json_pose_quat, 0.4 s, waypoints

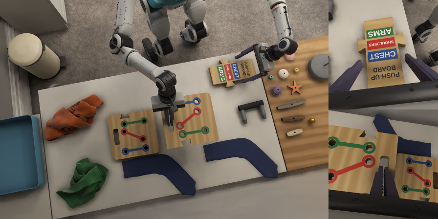R 668 -369 167, 46 -15 -87, -28 -96 1, 4. L 565 88 37, -14 -52 -84, -97 25 0, 122. Base. Camera 781 -445 1282, -16 7 -99, 43 90 0
{"right": {"position": [0.668, -0.369, 0.167], "rotation": [0.042, 0.959, -0.135, 0.247], "gripper": 0.004}, "left": {"position": [0.565, 0.088, 0.037], "rotation": [0.221, 0.589, -0.759, 0.170], "gripper": 0.122}, "base": [0.000, 0.000, 0.000]}

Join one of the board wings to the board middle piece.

{"right": {"position": [0.667, -0.368, 0.170], "rotation": [0.034, 0.958, -0.137, 0.249], "gripper": 0.030}, "left": {"position": [0.562, 0.077, 0.019], "rotation": [0.220, 0.589, -0.759, 0.170]}}
